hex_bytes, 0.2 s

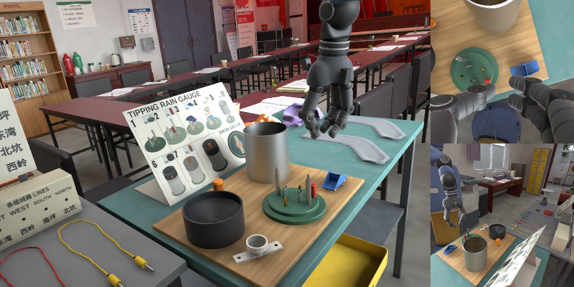R 228 257 709, -9 99 12, 90 3 44, 17, tips 0 -20 177, 15 19 178, -15 19 178. Camera 456, -4 35 94, 99 12 0

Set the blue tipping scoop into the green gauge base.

86A8A77BF7A87EEABDE2A800800800800800800800800800
